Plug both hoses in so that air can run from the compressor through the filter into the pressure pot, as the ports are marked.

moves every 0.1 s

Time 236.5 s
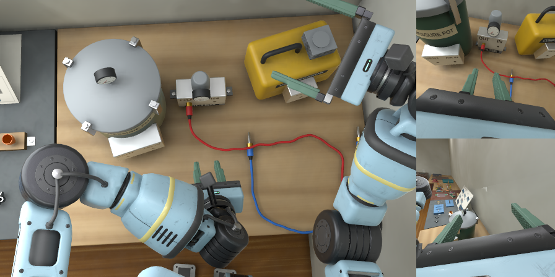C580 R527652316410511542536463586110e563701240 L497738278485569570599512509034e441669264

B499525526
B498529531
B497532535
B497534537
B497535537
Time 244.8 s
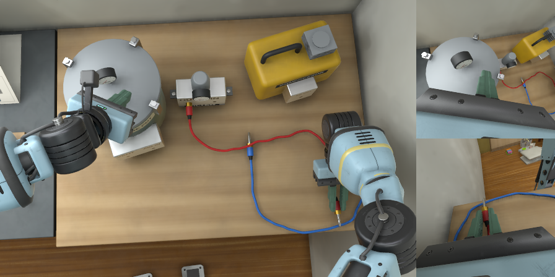C580 R578768254508557418400503492014e577685241 L460711309524578558592500462000e380656240

R458469500497514494500e506482500
R453471500497516494500e504484501
R450473499497518494500e503488500
R448474499497519494500e503490499
R447476500497519494500e502492500
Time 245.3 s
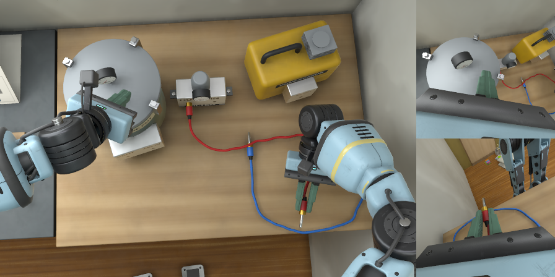C580 R553752253490554416403515521014e579677241 L460710309524577559592500462000e380656240

R447479500496520494500e501494501
R446480501497521495500e502494499
R445481501497522496500e503495498
R447485501497523497500e503496498
R450488501498523497500
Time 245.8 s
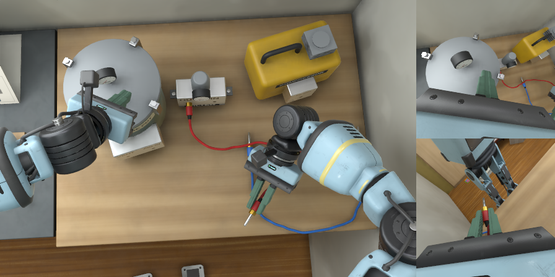C580 R524742253463551422420526555014e580674241 L460711309524578558592500462000e380656240

R453490502499522497500
R456494502499522497500
R458497503499522498500
R462499504500522498500
R465501504500522498500e504498496
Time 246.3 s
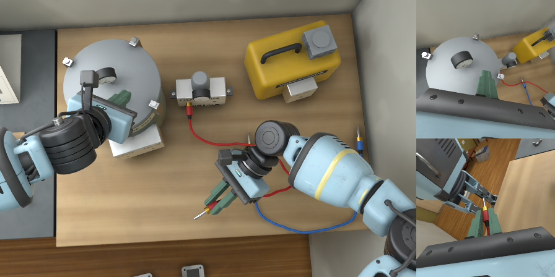C580 R502738254441552439446531579014e583673238 L460711309524578558592500462000e380656240

R468502505500522498500
R471504505500522498500
R473506505499522498500
R476507506499522498500
R479508507499521499500
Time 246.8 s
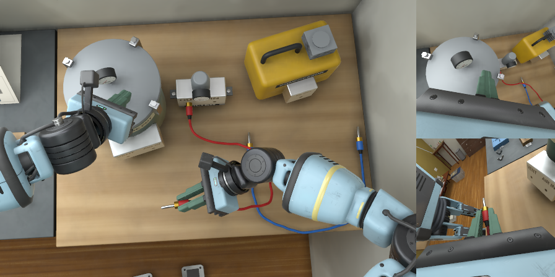C580 R485740256422555469487534593014e584673236 L460711309524578558592500462000e380656240

R482508507499521499500
R484509507499522499500
R486510507498522499500
R488510508498521500500
R490511509498521501500
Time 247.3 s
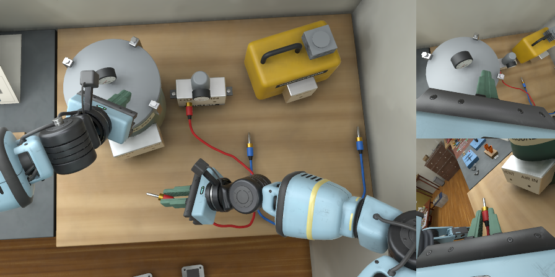C580 R477745259417556497522537590014e583673238 L460711309524578558592500462000e380656240

R491511509498522501500
R493511509498522501500
R496512510498521501500
R498512509498520502500
R499512509498520502500
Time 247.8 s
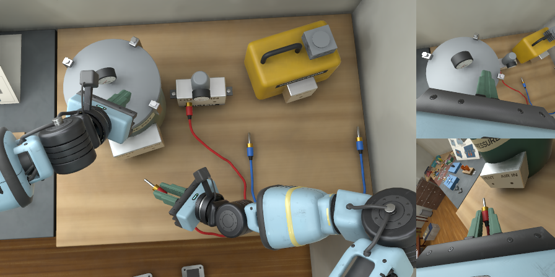C580 R473752265422554531557542571014e575672246 L460711309524578558592500462000e380656240

R499510509498519502500 L500504500
R499509508499517502500e494520500 L500508500
R500509508499515502500 L500510500
R501509508499514502500 L500509500
R501508507500513502500e495519498 L500509500
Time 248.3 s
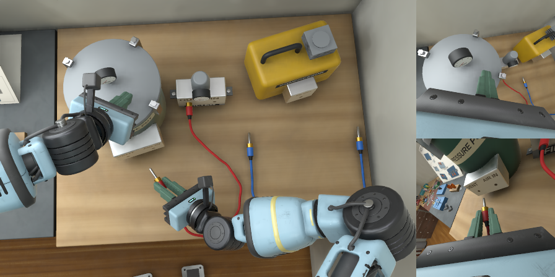C580 R472757269432553551573545551014e570682247 L460714309524578558592500462000e380658240

R500507506500512502500e497521495 L499508501
R501507506500511502500e497517497 L500506500
R501506507500510502500e495513499 L500506500
R501505507500509501500e494510501 L500505500
R501505506500508501500 L500504500
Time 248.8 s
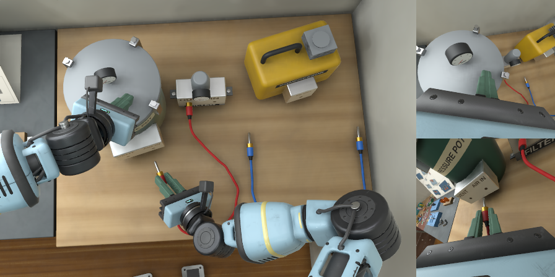C580 R473761273443551565581548533014e568690246 L460718309524578558592500462000e381660240

R500505506500507501500 L500504500
R500503507500505501500 L500505500499500500500
R500501505
hold
R500500501
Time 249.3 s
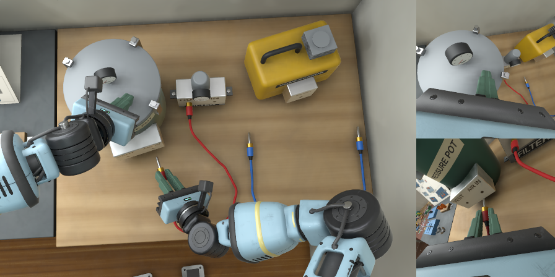C580 R473762275447550569583549527014e566693246 L460718309524577559592500462000e381660240

R500500501
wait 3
R500500502
hold
R500499501
hold
hold
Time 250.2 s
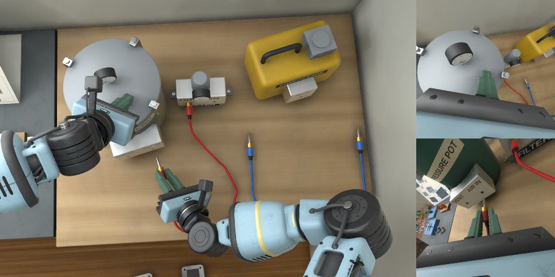C580 R473762275447550569583549527014e566693246 L460718309524577559592500462000e381661240

R498500505
R496500509
R496499510501500501500
R496499509
R497500509 L500506500
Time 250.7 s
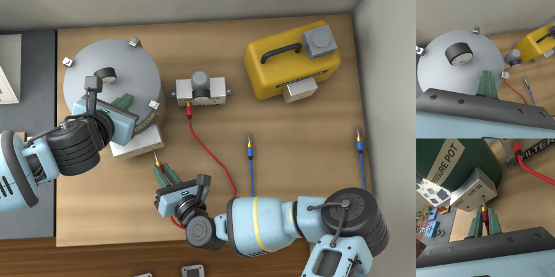C580 R471762279447549569582550528014e565693247 L460718309524577559592500462000e381661240

R497500510e495496505 L500508500
R497500510 L500511500
R496500512 L500514500
R496500513 L500517499
R496499514 L500520499
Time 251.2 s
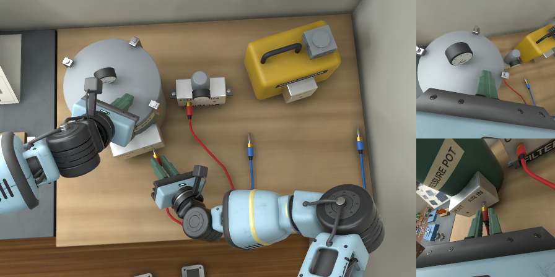C580 R470762283447549569582550528014e562692249 L460718309524576560592501462000e380661240

R495499516 L500521498
R495499516 L501521497
R494500519 L501521496
R494500520
R495500517
